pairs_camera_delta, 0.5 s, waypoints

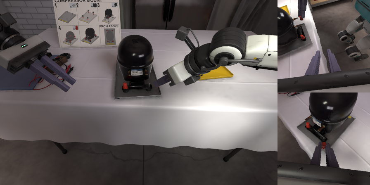R 79 -39 508, -41 21 89, 77 -44 46, 14. L -238 -28 447, 68 62 39, -21 67 -71, 25. Base. Head 3 44. Camera 1168, 0 -72 -69

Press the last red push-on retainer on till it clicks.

R: position x=-27 y=-12 z=+31 rotation rx=-0.2 ry=+0.2 rz=+0.4 grip=-14 | L: position x=+0 y=+0 z=-1 | head pan=-0.4 tilt=-0.2
